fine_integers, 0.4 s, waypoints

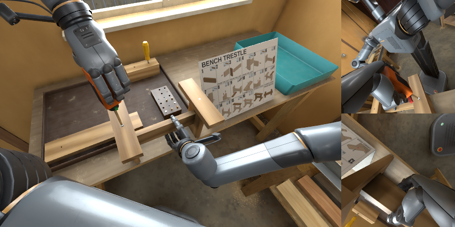R 438 104 947, 75 66 -3, -2 -2 -100, 63, tips 17 7 124, 27 86 125, 6 87 125, -16 87 121. L 323 235 1206, 1 -1 -100, 52 85 0, 35, tips 17 -21 123, 26 -73 125, 6 -73 124, -14 -67 121. Base. Camera 119 20 1465, 57 17 -80, 29 -96 0
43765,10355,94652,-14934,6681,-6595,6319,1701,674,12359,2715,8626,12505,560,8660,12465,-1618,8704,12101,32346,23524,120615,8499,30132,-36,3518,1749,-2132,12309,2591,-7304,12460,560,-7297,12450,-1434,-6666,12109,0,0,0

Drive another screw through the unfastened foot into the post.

43692,10271,94241,-15019,6757,-6529,4840,2102,5574,11059,2815,6026,12192,260,7054,12161,-2018,8098,12097,32403,23646,119350,8691,30135,-110,2023,2215,-6420,10511,2397,-4656,11630,560,-5688,11947,-1478,-6657,12113,-2,0,0
